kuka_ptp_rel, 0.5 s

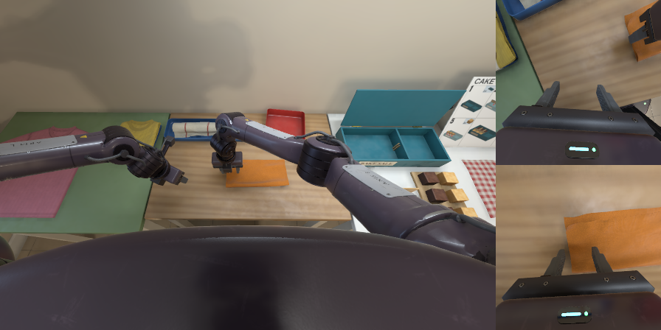R joints 56 -9 -82 42 -70 -34 132, 474 75 36, 4 -3 -100, 2 -100 3, 51. L joints 80 66 -115 117 -49 -29 107, 411 266 122, 26 0 -97, -42 -90 -11, 72. Torso joints 864. Base. Head 0 62. Camera 120 3 756, 47 0 -88, 0 -100 0

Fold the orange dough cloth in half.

R: PTP_REL {A1 -0.67, A2 -6.69, A3 -0.66, A4 -14.60, A5 4.24, A6 3.37, A7 -8.03}
R: GRIP(44.4)
L: PTP_REL {A1 -0.07, A2 -0.29, A3 0.05, A4 -0.34, A5 0.02, A6 0.13, A7 0.02}
